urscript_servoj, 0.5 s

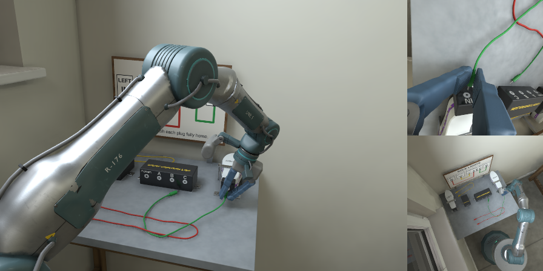R joints 34 49 74 20 68 -38, 597 -285 40, 4 35 -94, 9 93 35, 8. Torso joints 133. Base. Camera -212 -285 521, 94 9 -34, 12 -99 6
servoj([0.5886, 0.8512, 1.2981, 0.3461, 1.1835, -0.6592])
rq_move(232)
set_torso([0.133])
set_base([0.000, 0.000, 0.0000])

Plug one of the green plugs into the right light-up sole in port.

servoj([0.5876, 0.8540, 1.2915, 0.3464, 1.1867, -0.6566])
rq_move(243)
set_base([0.000, 0.000, 0.0001])
